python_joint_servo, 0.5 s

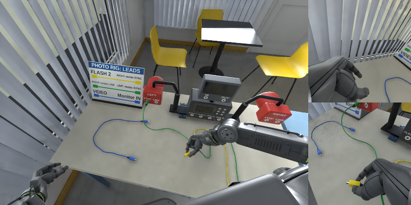R joints -13 72 -27 121 75 -43 47, 294 -224 82, -45 59 -67, 85 4 -53, 3, tips 13 29 104, 15 51 105, 6 38 52, -9 36 47, -19 35 43. L joints -43 61 -6 136 -17 -48 148, 360 281 129, 56 -53 -63, -56 -81 17, 15, tips 12 -20 104, 12 -59 105, 6 -37 63, -8 -34 56, -18 -33 50. Torso joints 879. Base. Head -15 50. Camera 126 -20 685, 62 -17 -77, -26 -97 0
right.servo_j([-0.223, 1.256, -0.463, 2.116, 1.313, -0.758, 0.814])
right.gripper.move(0.003)
right.move_thumb(0.013, 0.029, 0.104)
right.move_index(0.015, 0.051, 0.105)
right.move_middle(0.006, 0.038, 0.052)
right.move_ring(-0.009, 0.036, 0.047)
right.move_little(-0.019, 0.035, 0.043)
left.servo_j([-0.748, 1.059, -0.111, 2.373, -0.298, -0.836, 2.575])
left.gripper.move(0.015)
left.move_thumb(0.012, -0.020, 0.104)
left.move_index(0.012, -0.059, 0.105)
left.move_middle(0.006, -0.037, 0.063)
left.move_ring(-0.008, -0.034, 0.056)
left.move_little(-0.018, -0.033, 0.050)
torso.move(0.879)
base.move(0.000, 0.000, 0.000)
head.move(-0.261, 0.874)

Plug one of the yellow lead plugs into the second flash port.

right.servo_j([-0.456, 1.227, -0.245, 2.238, 0.671, -0.821, 1.784])
right.gripper.move(0.000)
right.move_thumb(0.015, 0.044, 0.098)
right.move_index(0.016, 0.036, 0.098)
right.move_little(-0.018, 0.035, 0.042)
left.gripper.move(0.016)
left.move_middle(0.005, -0.037, 0.063)
head.move(-0.261, 0.872)
